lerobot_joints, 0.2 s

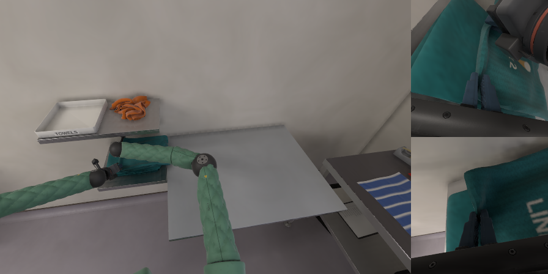R joints 97 1 -100 72 -125 57 83, 971 288 74, 71 22 -67, 13 -97 -19, 6. L joints 116 58 -125 120 38 -43 -70, 825 276 68, 80 -18 -57, 12 -89 45, 7. Torso joints 490. Base. Camera 61 -150 966, 73 -9 -67, -10 -99 2
{"right_j1.pos": 97.0, "right_j2.pos": 1.3, "right_j3.pos": -100.0, "right_j4.pos": 72.3, "right_j5.pos": -124.9, "right_j6.pos": 57.4, "right_j7.pos": 83.3, "right_grip.pos": 6, "left_j1.pos": 116.4, "left_j2.pos": 58.5, "left_j3.pos": -125.1, "left_j4.pos": 120.3, "left_j5.pos": 38.2, "left_j6.pos": -43.0, "left_j7.pos": -69.6, "left_grip.pos": 7, "t1.pos": 490.5, "forward.pos": 0.0, "left.pos": 0.0, "turn_left.pos": 0.0}

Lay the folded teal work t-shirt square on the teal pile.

{"right_j1.pos": 96.9, "right_j2.pos": 1.3, "right_j3.pos": -100.0, "right_j4.pos": 72.4, "right_j5.pos": -125.0, "right_j6.pos": 57.2, "right_j7.pos": 83.4, "right_grip.pos": 4, "left_j1.pos": 116.5, "left_j2.pos": 58.4, "left_j3.pos": -125.2, "left_j4.pos": 120.3, "left_j5.pos": 38.4, "left_j6.pos": -43.3, "left_j7.pos": -69.8, "left_grip.pos": 5, "t1.pos": 490.4, "forward.pos": -2.3, "left.pos": 17.8, "turn_left.pos": 0.1}
